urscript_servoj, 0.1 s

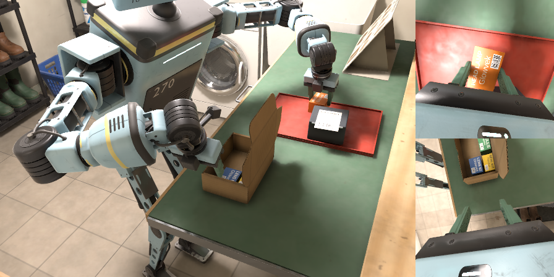R joints 107 62 -71 107 112 -90 -56, 452 -262 1036, -10 41 -91, 97 22 0, 65. L joints 105 67 -92 111 74 -94 142, 443 409 894, -4 25 -97, 99 13 0, 57. Torso joints 432. Base. Camera 942 -813 1662, -53 61 -59, 78 63 -5
servoj([1.8655, 1.0863, -1.2411, 1.8627, 1.9511, -1.5695, -0.9845]) # right
rq_move(105) # right
servoj([1.8394, 1.1708, -1.6090, 1.9338, 1.2986, -1.6337, 2.4771]) # left
rq_move(122) # left
set_torso([0.432])
set_base([0.000, 0.000, 0.0000])

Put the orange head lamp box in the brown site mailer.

servoj([1.8614, 1.0862, -1.2433, 1.8615, 1.9495, -1.5669, -0.9869]) # right
servoj([1.9131, 1.1804, -1.5659, 1.9686, 1.3617, -1.7305, 2.4373]) # left
rq_move(149) # left
set_torso([0.434])
set_base([0.000, 0.000, -0.0001])
